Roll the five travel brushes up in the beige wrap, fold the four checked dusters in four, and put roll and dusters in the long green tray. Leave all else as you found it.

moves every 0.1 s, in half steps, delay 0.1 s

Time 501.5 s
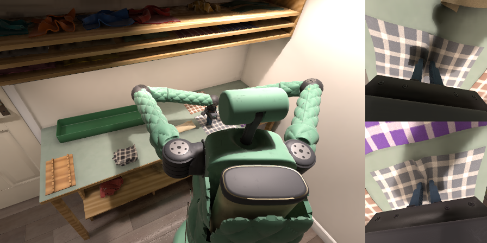C543 R593762540500600500543500410017e694652488 L563762526500600500457500590017e446674492

hold
R500502497500500500497 L500502497500500500497
L498502496500500500497
R500502497500500500497 L498502496500500500497
hold
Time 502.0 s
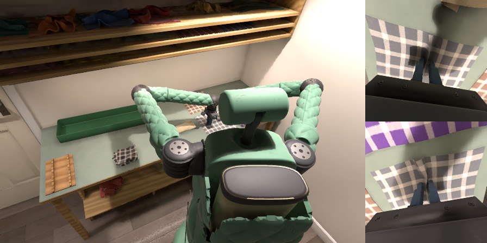C543 R593762540500600500543500410014e694652488 L563762526500600500457500590014e446674492

R500502500501500498497 L498502499500500500497
hold
hold
R500502497500500500497 L498502499500500500497
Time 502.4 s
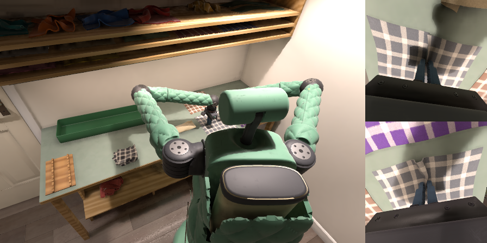C543 R593762540500600500543500410007e694652488 L563762526500600500457500590008e446675492

hold
hold
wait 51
R501490498 L500490497
R504478498 L503478497e507490504
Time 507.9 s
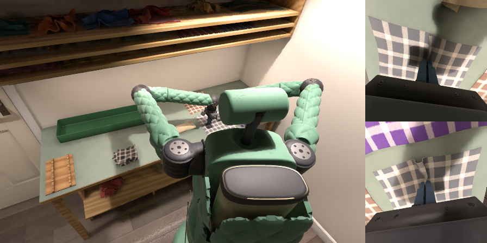C543 R593762540500600500543500410002e694652488 L563762526500600500457500591002e446675492

R504466498 L504466498
R505460497502500501500 L505460497503500500500
R512458495506500502500 L512458495506500502500
R520454496510500503500 L518454497510500506500
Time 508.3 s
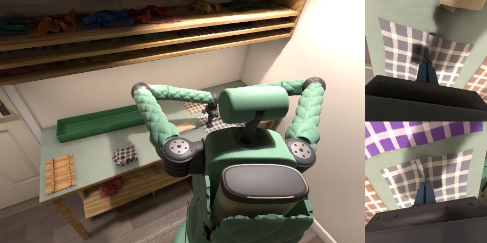C543 R594757540500600501543501410002e697648487 L564757526500600500457500590002e446671492

R527452497512500505500e532484475 L528452495512500508500
R534450495512500508500e539482467 L534450495513500506500e538468520
R536452494512498508500 L535452496513502506500e541468517
R536454494513494506500 L536456494513506506500e544474516
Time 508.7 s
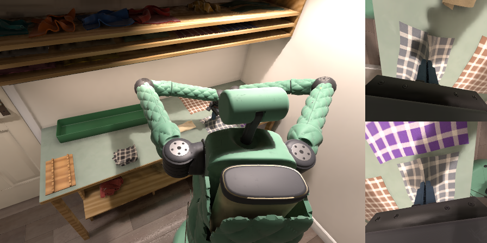C543 R599748540496600508543509410002e706643479 L569748525496600508458491590002e452663495

R539460494515488507500 L541460493516512506500e542474515
R543462492516482509500 L546462492519518506500e552474516
R545462494518480510500 L548462493519520506500e554470514
R543468492516480511500 L542468494518520507500e545478512
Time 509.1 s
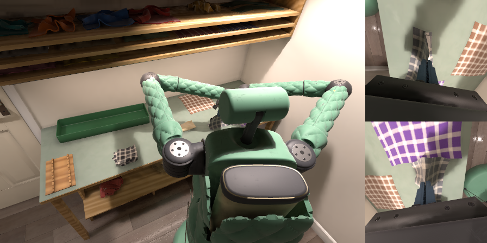C543 R609738538488597519550523416002e719641467 L580738524493597522466477591002e462655498

R535478493514478512500 L536476494517522504500e539486510
R527484497512476510500 L530486496516526503500
R521488497509472511500 L525490498516528500500
R520490496509470511500 L523490498514530499500
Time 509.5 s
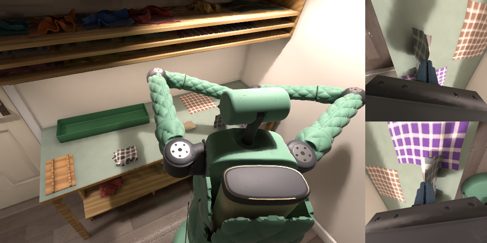C543 R617733537476593527560536429002e731645455 L589733524494593535483464592002e470650500

R518492494508470512500 L522490495514532499500
R519492493508468512500 L522490495514532499500
R518492494508468512500 L521492497514530499500
R512492495507470511500 L518492497513530498500
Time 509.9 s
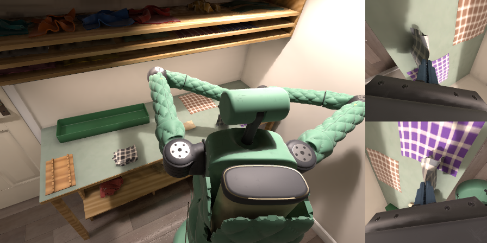C543 R621732537464590526570544444002e738650446 L593732523503590544502456590002e470648500

R508494497508470509500e510520488 L515494497513530498500e496498499
R504492495509470511500e508520491 L511494499514530499500
R502494494507470511500e501522498 L510496501511532499500
R498496493503468508500 L510496501510532498500
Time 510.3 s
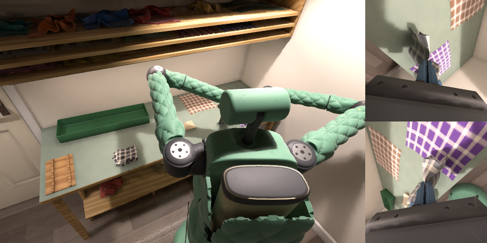C543 R624730536449584520577554468002e742655440 L598730523516584552524446580002e469646499

R494494495502468507500 L509494502508532497500
R493494496501468508500 L506494502507532495500
R491498495499466507500 L504498501504534495500
R490498494500466506500e482514530 L504498501504532495500e478506495
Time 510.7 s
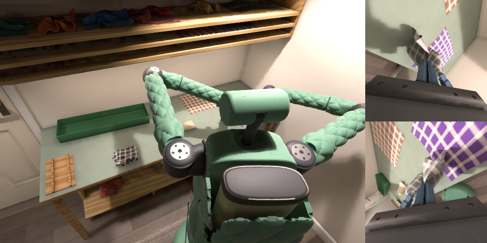C543 R624730535441580508579560488002e742659441 L601730524531580551541440569002e463648497

R490496494500466506500 L504496501504534495500
R491498495500468506500 L504496501504534495500
R490498494499468507500 L506498502504532495500
R488496495499466507500 L505498504505532494500
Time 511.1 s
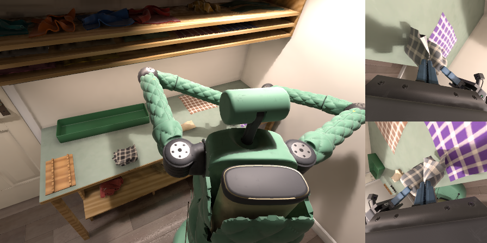C543 R622730534437577493577563508002e739662446 L602730525545578544555437555002e457647495

R490498494500468506500e472512539 L506498502504532495500e490506497
R487498491499470504500 L509498502503532497500e508480499
R479498487499474502500e474522536 L517498504503526497500e523470504
R475500484500482500500e477534530 L522498508501518498500e532480509
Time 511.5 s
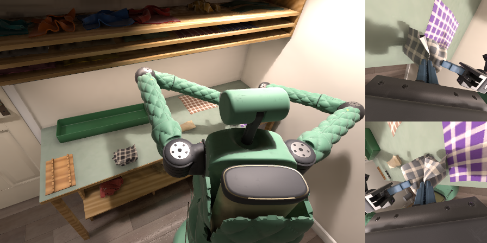C543 R620730534437574477570567526002e735664452 L604730526557575533565434538002e454645494

R482502490500490500500e485526521 L516500506500510500500
Re490512515
hold
R497494497
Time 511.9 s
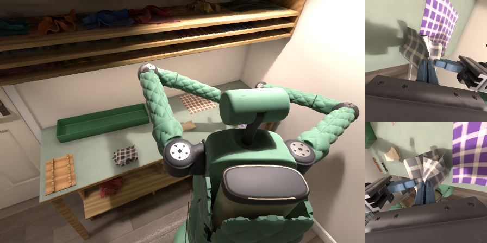C543 R617731532439574471567567532002e733668455 L607731528560575529567433532002e458642494

hold
hold
L498500496
L500500494
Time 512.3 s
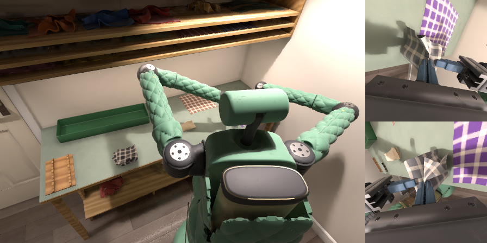C543 R616731532439574471567567532002e733667455 L607731528560575529567433532002e458642494

hold
L498498496
hold
hold
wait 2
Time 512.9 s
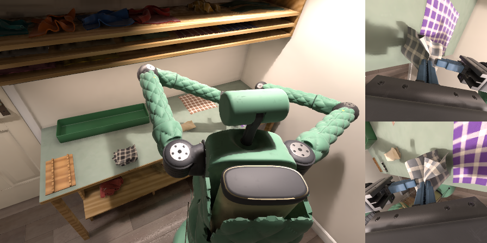C543 R617731532439574471567567532002e733667455 L607731527560575529567433532002e458643494

hold
R488500492501500498500 L488502492501500498500
R476506488503500497500 L478508486503500497500
R470508485503500497500 L470512485501500496500
R467508483501500496500 L469512484501500496500
